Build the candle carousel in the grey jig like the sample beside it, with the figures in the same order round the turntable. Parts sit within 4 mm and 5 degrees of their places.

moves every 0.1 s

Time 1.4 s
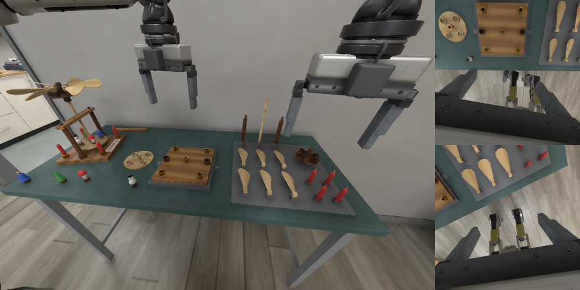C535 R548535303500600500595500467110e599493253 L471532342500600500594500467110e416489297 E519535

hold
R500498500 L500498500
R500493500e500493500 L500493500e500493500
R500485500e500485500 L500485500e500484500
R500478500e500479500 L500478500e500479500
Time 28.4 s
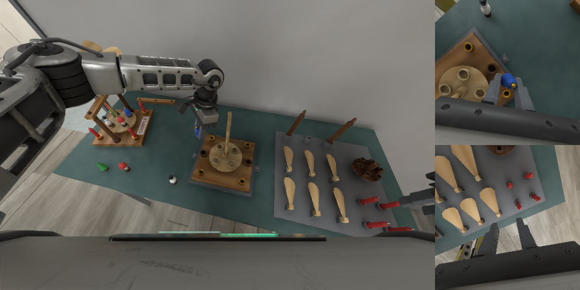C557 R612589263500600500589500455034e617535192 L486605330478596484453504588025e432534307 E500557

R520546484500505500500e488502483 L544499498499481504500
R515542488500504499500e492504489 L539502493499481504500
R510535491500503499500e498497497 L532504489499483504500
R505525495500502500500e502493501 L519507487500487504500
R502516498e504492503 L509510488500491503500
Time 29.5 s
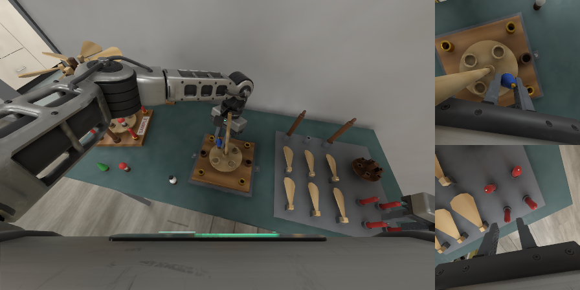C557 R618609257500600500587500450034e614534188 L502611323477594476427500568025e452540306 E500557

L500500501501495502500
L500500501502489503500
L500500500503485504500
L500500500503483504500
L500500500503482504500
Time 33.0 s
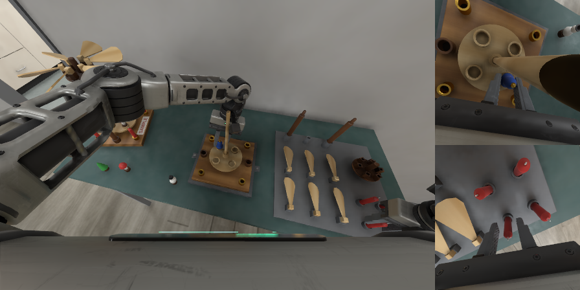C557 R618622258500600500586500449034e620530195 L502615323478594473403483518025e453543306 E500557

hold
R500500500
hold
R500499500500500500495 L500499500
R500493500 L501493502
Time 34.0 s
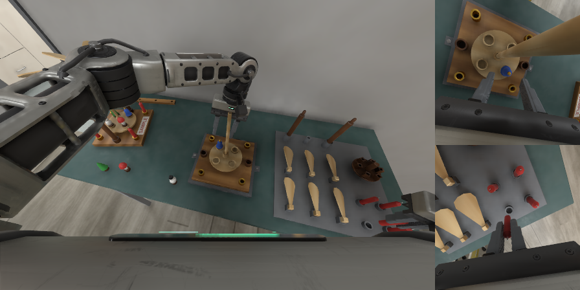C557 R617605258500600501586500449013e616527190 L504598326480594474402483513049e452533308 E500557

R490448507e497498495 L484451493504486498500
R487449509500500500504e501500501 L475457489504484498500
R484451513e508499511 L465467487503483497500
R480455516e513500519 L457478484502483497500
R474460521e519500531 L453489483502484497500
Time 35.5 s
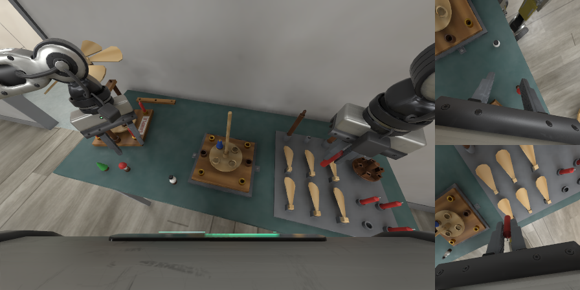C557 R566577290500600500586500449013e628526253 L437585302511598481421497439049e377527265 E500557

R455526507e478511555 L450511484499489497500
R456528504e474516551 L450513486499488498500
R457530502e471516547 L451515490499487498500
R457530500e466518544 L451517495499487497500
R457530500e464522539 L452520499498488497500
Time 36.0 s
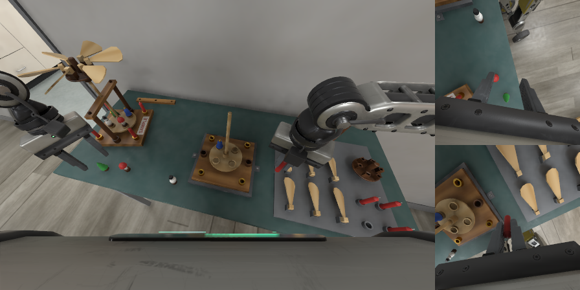C557 R542593292500600500586500449013e613534280 L411593296521596483436501423049e370526241 E500557

R458530499500499500500 L454524506498488497500
R459530499 L457527513498488497500
R466528500 L462529521498489498500
R474524500500500501500 L469529526498491499500
R486518500 L479527525499493499500
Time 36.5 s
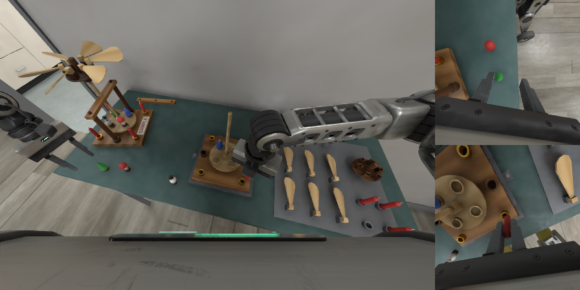C557 R523608292500600500587500450013e595546293 L389607304529594484453500412049e371528245 E500557

R495513500 L488524521500495499500
R499507500 L496519511
L501514504
hold
L501502500
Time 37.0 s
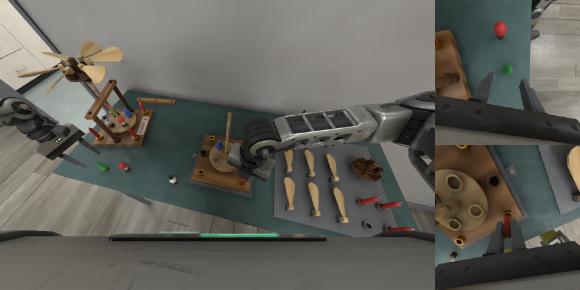C557 R522612292500600500587500450013e593548294 L387616309531594485457500410049e373532253 E500557

hold
hold
R501503500
R501506499
R501509499
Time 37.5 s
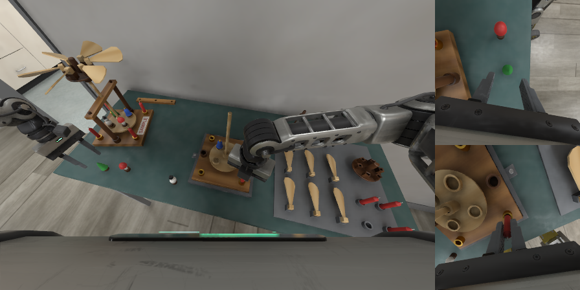C557 R522613291500600500587500450013e593548293 L387616309531594485457500410049e373532253 E500557

R500510500
R500510500
R500510500
R500506500501500500500
hold
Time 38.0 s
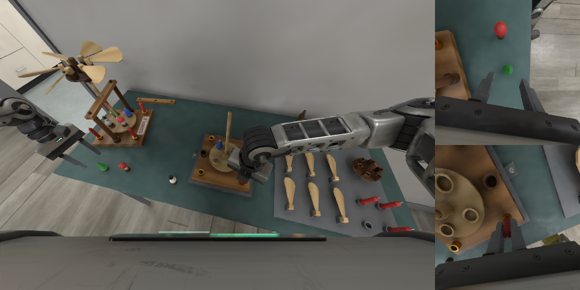C557 R522617291500600501587500450013e593551293 L387616309531594485457500410049e373532253 E500557

hold
hold
L501505499
L503510498
L505515498
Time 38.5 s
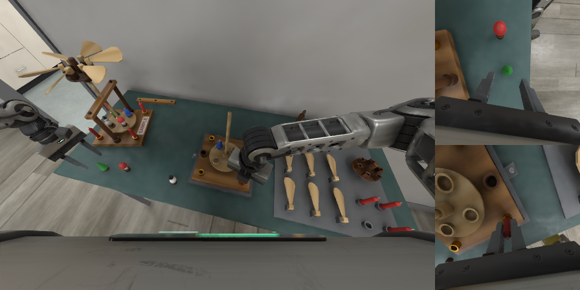C557 R522617291500600501587500450013e593551293 L387618309531594485457500410049e373532253 E500557

L506519498
L507521497
L506520497
L505515498500499500500
L503509499
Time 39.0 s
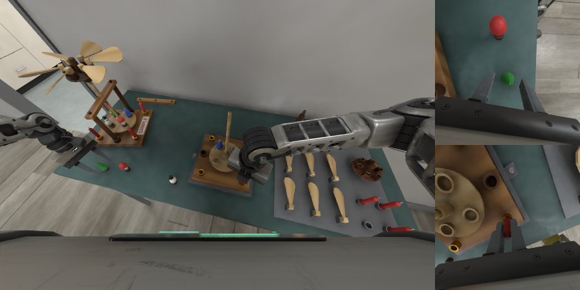C557 R522617291500600501587500450013e593551293 L390628308531594485457500410049e374535256 E500557

L501504499
hold
hold
R500501500500500500515 L500500500500500500460
L500500500500500500460
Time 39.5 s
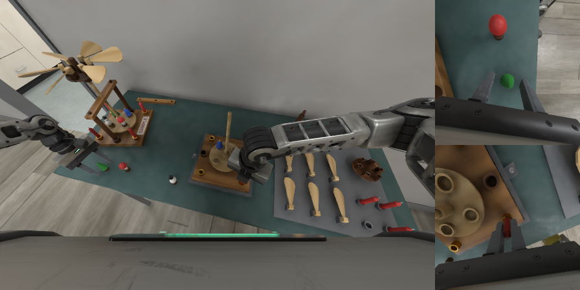C557 R522617291500600501587500450024e593551293 L391629307531594486458500409047e374536256 E500557

L500500500500500500460
L500499500500500500490
R500498500 L500499500500500500490
R500492500 L500494500500500500490
R501483500 L502489498
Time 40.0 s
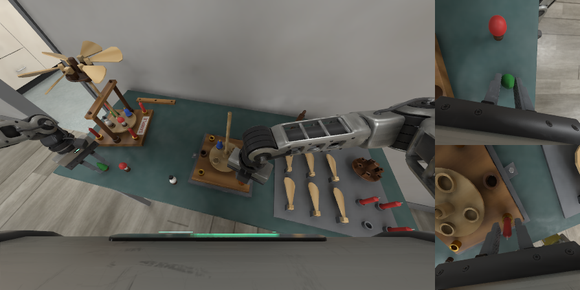C557 R522616291500600501587500450028e593550293 L391628307531594485458500409024e374535256 E500557

R503469500 L507483492
R507457500500500500506 L515479485500499500500
R515452500 L526474481500497500500
R522452500 L536472481500497500500
R527453499 L544476485499497499500
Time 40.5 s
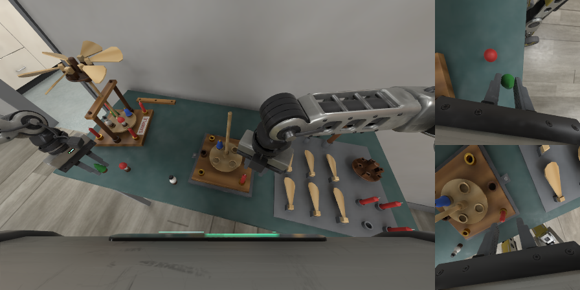C557 R528595291500600501587501450034e600539292 L401616300531594487460500408024e371530245 E500557

R529454499 L549482492499497499500
R531455498 L551488499500497500500
R532456497 L552493503500497500500
R535458496 L553497506500497499500e506506528
R537461494499500499500 L553500509500497499500e510506536
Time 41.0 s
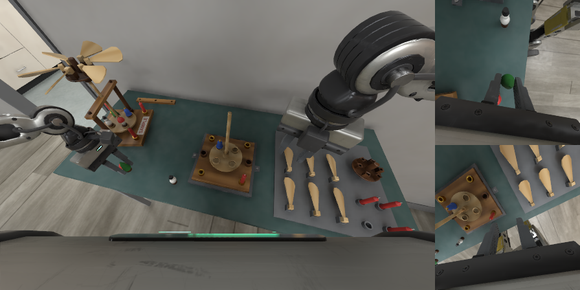C557 R545570290500600501587501450034e615525278 L428610299532594488466500406024e372531251 E500557

R540465492 L553500511500497500500
R543468490 L553500510500497500500
R546475487 L553499508500497500500
R548482485 L553498508500497500500
R550491483 L553498508500497500500
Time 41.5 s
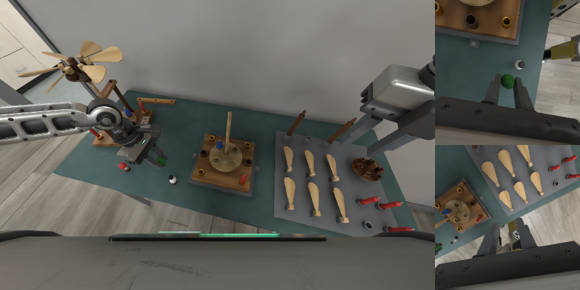C557 R568555284500600501587500450034e628522250 L456610304532594490470500405024e381536272 E500557

R551499482 L552498508500497500500e529507539
R550509481 L552497507500497499500e533507537
R548517480e493509430 L552496507500497499500e536506535
R545524480e487508436 L552496506500497500500
R542529481500500500500 L550497506501497500500
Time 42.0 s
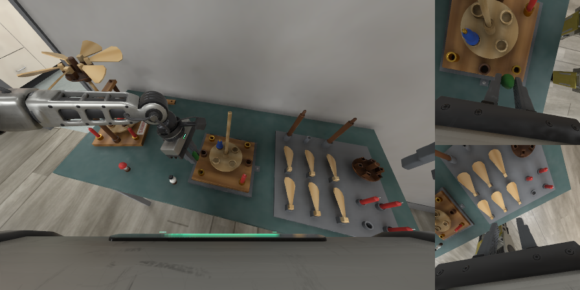C557 R593560274500600501586500450034e627525212 L484608308533594491475499403024e400539292 E500557

R540533482 L543499505
R538536482e481502460 L533502503500499499500e518504511
R535538483e483503468 L519507502500499500500e518505508
R533539483e485501475 L508509501e510504504
R533540483e488500481 L502507500e503503501
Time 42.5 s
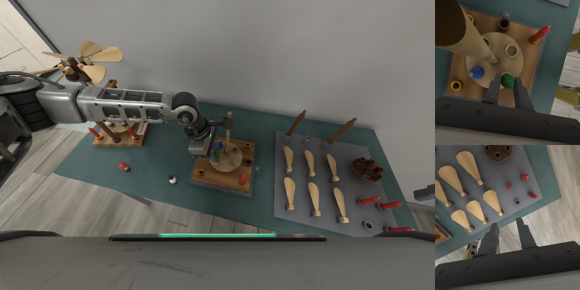C557 R613580264500600500586500450034e617526192 L499610309533594492478500403024e412543299 E500557

R532540484e491500487 Le501501500
R532540484e494501492 Le500499500
R531539484e496502496
R526536486e499504499 Le501501500
R520531490e501504502
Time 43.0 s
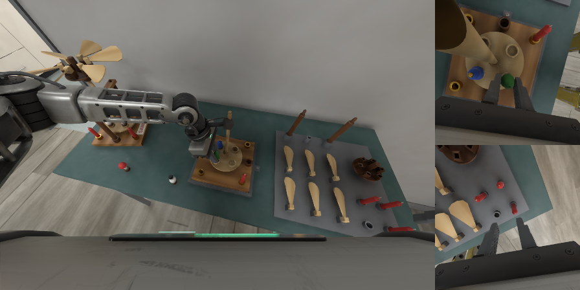C557 R629601255500600500587500450034e614527187 L499611309533594492478500403024e412543299 E500557

R511522495e502502503
R504514498e502504504
R501506500
R500502500
hold
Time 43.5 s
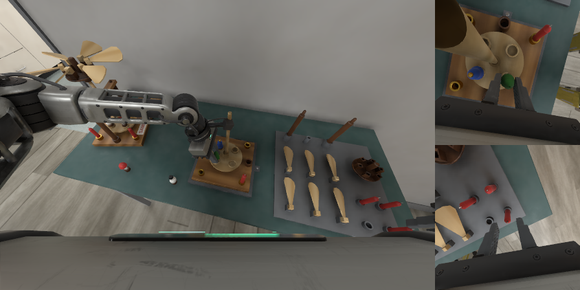C557 R632609254500600501587500450034e615529188 L499611309533594492478500403024e412543299 E500557

hold
L500503501
L500505501501500499500
L500507500
L500507500
L500507500
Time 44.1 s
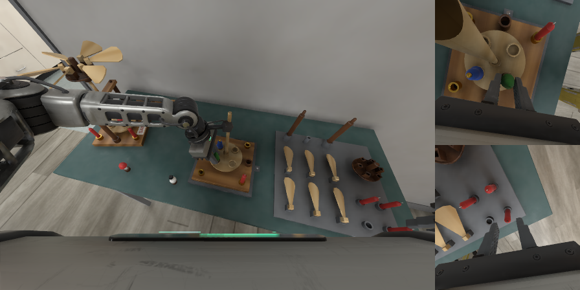C557 R632609254500600501587500450034e615528188 L499614309534594493478501403024e412544298 E500557

L500506500
L500504500
hold
hold
hold
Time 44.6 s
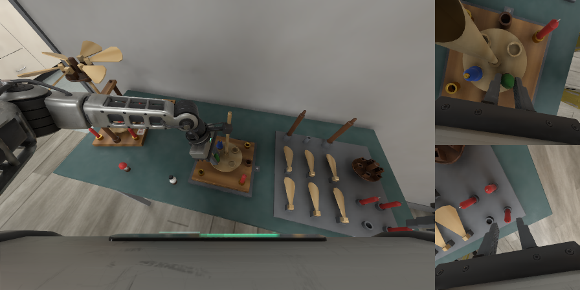C557 R632609254500600501587500450034e615528188 L499615309534594493478501403024e413545298 E500557

R500507500
R500516500499500500500
R500523500
R501526500e506507510
R500522500500501500500e504508507
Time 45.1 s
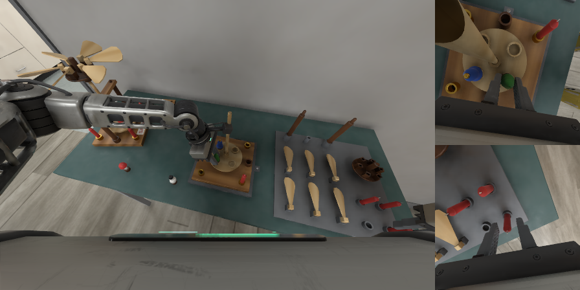C557 R633619254500600499586500450034e617530192 L499615309534594493478501403024e413545298 E500557

R500515500
R500508500
hold
hold
R500499500500500500475 L500500500500500500511
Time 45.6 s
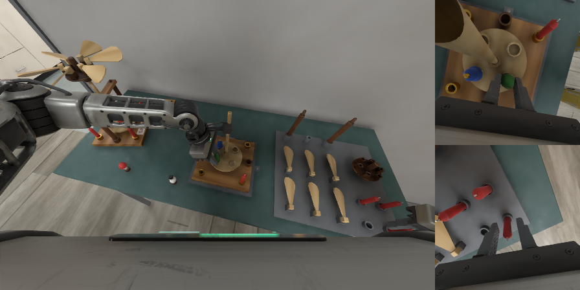C557 R633621254500600500586500449034e618531193 L499615309534594493478501403024e413545298 E500557

hold
hold
hold
R500499500 L499499500
R500493500500500500495 L497494500
R499487501 L495487501
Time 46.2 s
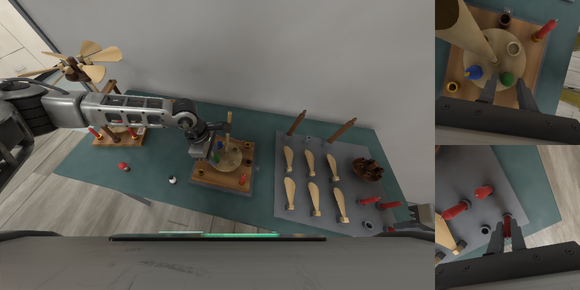C557 R632619254500600500586500449013e618530193 L499613309534594493478501403035e412545298 E500557

R491485506500499500500 L493479502
R482485513500498500500e501501502 L491475502500500500515
R472485522500498500500 L490481502
R464485529500497500500 L488492501
R459486531500497500500e514500525 L477501500
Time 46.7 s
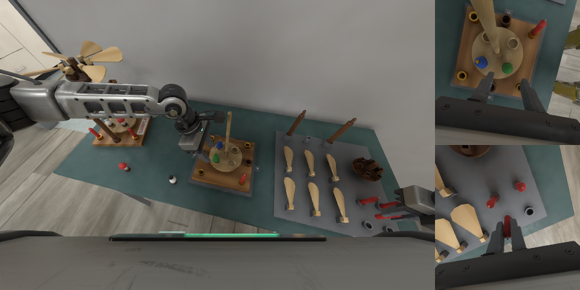C557 R619611264500600499588499453013e620530196 L493605310534594493478501403050e407540297 E500557

R458487532500497500500e515504531 L465506498500499500500
R457488532500497501500 L455508496
R457490532500496501500 L451507495
R457492532500496500500 L449507494e466492467
R456494532500497500500 L449506494499499501500
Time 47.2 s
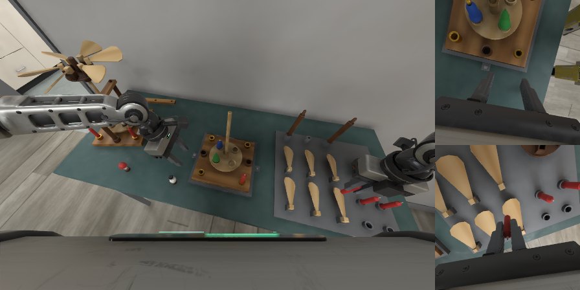C557 R596606281501600499591499458013e628529218 L468609308534594494479501402050e389538282 E500557

R456496532501497501500 L449505494
R456499532501497501500 L449506494
R457502532500497500500 L448506494500499500500
R456504532500497500500e487490571 L448505496
R456504532500496501500e479490566 L449504497
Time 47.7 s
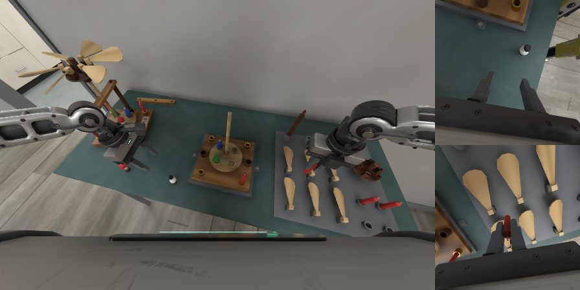C557 R573607298500600499593499463013e627526254 L441612305534594494481501402050e376534262 E500557

R456503532501496501500e474493561 L449504498
R456502532501497500500 L448504499499499500500
R456502532500497500500 L450503501
R456502532500496501500 L456502503
R456501532500496501500 L464501505
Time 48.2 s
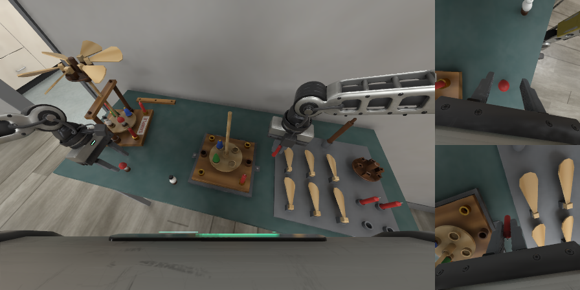C557 R550608316500600499595500469013e611524284 L415613306534594494481500402050e372530249 E500557

R457500532501497500500 L474503505
R459500530501497500500 L484505504
R465502526e466502524 L494508502
R474504519500498501500 L500509501
R485507511 L502506500
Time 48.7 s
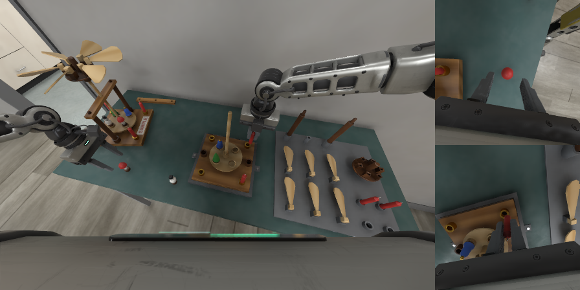C557 R532609329500600500596500473013e592525298 L410616307534594494481500402050e372531249 E500557

R494509505
R499507502
hold
hold
hold
R501503499500500499500
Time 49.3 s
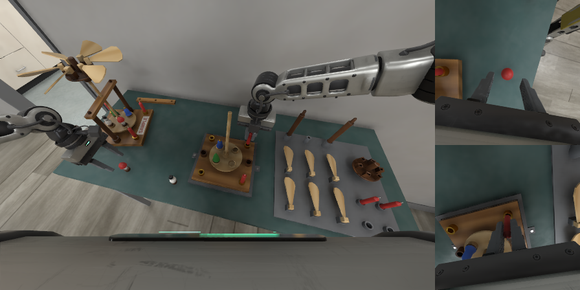C557 R531611330500600500596500474013e590527300 L410616307534594494481500402050e372531250 E500557

R501506498
R500509499
R500510500500500500504
R500510500
R500509500
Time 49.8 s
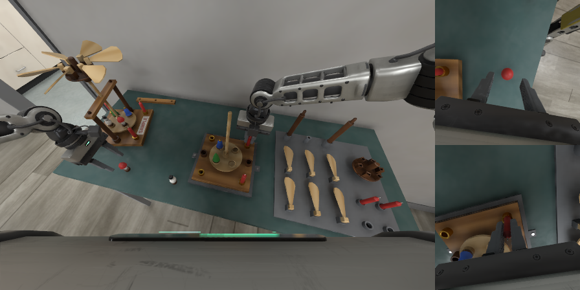C557 R531616329500600500596500474013e589529300 L410616307534594494481500402050e372531250 E500557

R500505500
hold
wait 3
L502505499500499500500
L504510499
L506516499
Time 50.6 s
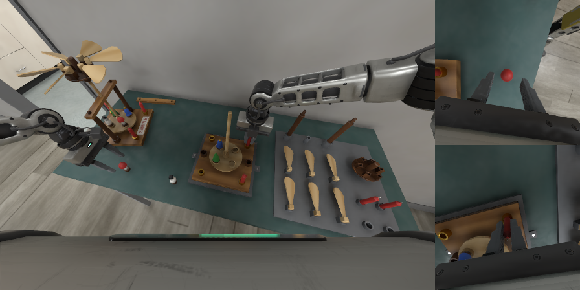C557 R531617329500600500596500474013e589530300 L411618307534594494482500402050e372532250 E500557

L506518499
L505515499
L504510500
L502505500
hold
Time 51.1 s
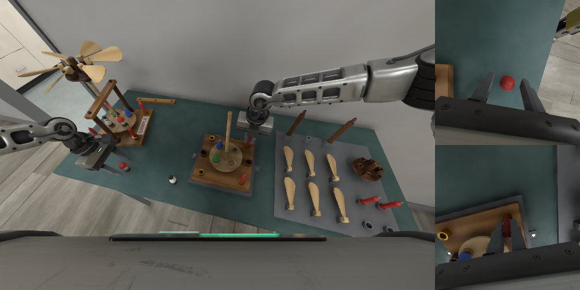C557 R531617329500600500596500474013e589530300 L413625306534594494482500402050e373534253 E500557

hold
R500501500500500500515 L500500500500500500460
L500500500500500500460
L500500500500500500464
hold
R500498500 L500499500
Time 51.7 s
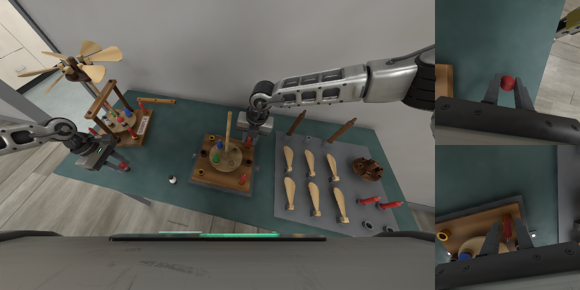C557 R531617329500600500596500474028e589530300 L413625306534594494482500402025e373534253 E500557

R500492500 L501494500
R500484500 L504489499500501500500
R500476500 L514487497500504501500
R502471500500500500506 L525485494501508502500e501496505
R507473497 L537482492502512502500e502495509
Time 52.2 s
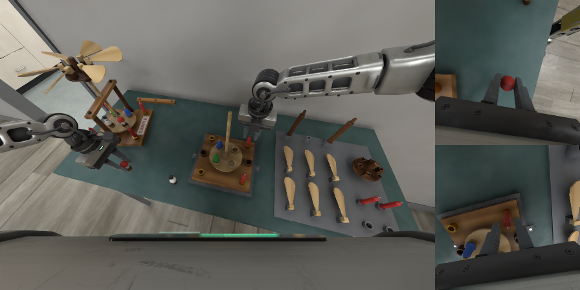C557 R531608329500600500596500474030e591525299 L419620305532594493476500403025e373533253 E500557

R514479493 L544479490501514502500
R527485486 L547478490501515502500
R539488480 L548478491501515502500
R545493475 L548478494501516501500
R546496473e538495463 L548479497500516501500
